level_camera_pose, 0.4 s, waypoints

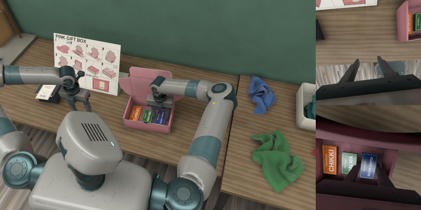R -20 1171 830, 0 100 0, 98 0 -20, 57. L -409 1050 783, 0 100 0, 97 0 -23, 70. Base. Camera 1972, -2 79 62, 100 3 0
R495793458500600500598500480057 L398763446500600500597500477070 B500500500

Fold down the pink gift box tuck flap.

R495794458500600500598500480072
